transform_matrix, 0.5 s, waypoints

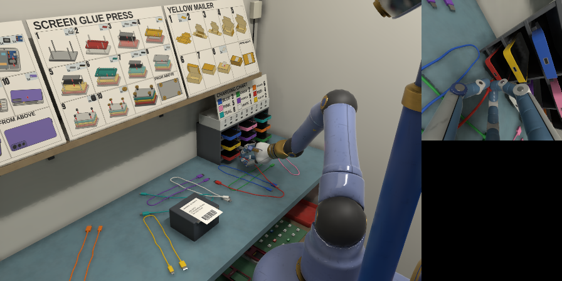R 600 -383 45, 88 0 -48, 23 -89 41, 4, tips 0 -12 146, 4 3 142, -9 9 146. Base. Camera -129 665 759, 59 -67 -45, -75 -66 0
matrix: 0.427 0.228 0.875 0.600 0.465 -0.885 0.004 -0.383 0.776 0.405 -0.484 0.045; gripper: 0.004; thumb: 0.000 -0.012 0.146; index: 0.004 0.003 0.142; middle: -0.009 0.009 0.146
base: 0.000 0.000 0.000

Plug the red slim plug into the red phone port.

matrix: 0.425 0.231 0.875 0.604 0.467 -0.884 0.007 -0.383 0.775 0.406 -0.484 0.041; gripper: 0.000; thumb: 0.000 -0.005 0.143; index: 0.003 0.002 0.142; middle: -0.002 0.001 0.142
